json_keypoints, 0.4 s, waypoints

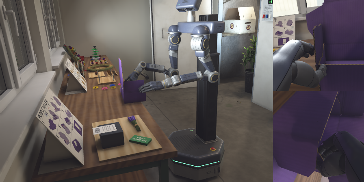R 546 -156 799, 74 -17 -66, 22 98 0, 0, tips 15 41 123, 21 53 125, 3 51 125, -13 49 122, -28 50 109. L 455 87 818, 58 -46 -67, -81 -27 -51, 47, tips 25 -45 117, 21 -108 123, 4 -106 125, -12 -107 121, -28 -104 102. Base. Camera 932 1650 1346, -24 -92 -30, -96 27 -7
{"right": {"points": [457.7, -135.7, 877.5, 543.8, -165.9, 798.8, 548.2, -146.4, 798.7], "thumb": [15.0, 40.6, 123.5], "index": [21.3, 53.0, 124.7], "middle": [3.0, 51.0, 124.7], "ring": [-12.7, 49.2, 121.7], "little": [-28.0, 50.3, 109.3]}, "left": {"points": [385.0, 141.8, 899.0, 427.5, 77.8, 800.9, 481.8, 96.1, 835.4], "thumb": [25.1, -45.3, 117.5], "index": [21.3, -107.9, 123.4], "middle": [3.9, -106.4, 125.3], "ring": [-12.2, -106.6, 121.4], "little": [-27.8, -104.0, 102.4]}, "base": [0.0, 0.0, 0.000]}

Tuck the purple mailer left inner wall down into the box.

{"right": {"points": [458.9, -135.1, 870.0, 543.7, -165.3, 790.0, 548.2, -145.2, 789.8], "thumb": [16.7, 72.2, 106.9], "index": [18.9, 31.9, 113.7], "middle": [5.0, 41.1, 118.6], "ring": [-11.9, 43.0, 118.7], "little": [-27.9, 50.2, 109.3]}, "left": {"points": [395.7, 133.3, 910.3, 420.8, 72.1, 799.3, 499.6, 82.0, 853.0], "thumb": [17.9, -12.2, 124.9], "index": [22.3, -105.3, 124.4], "middle": [4.0, -106.4, 124.8], "ring": [-12.1, -106.3, 121.4], "little": [-27.7, -103.3, 102.6]}, "base": [0.2, -0.2, 0.000]}
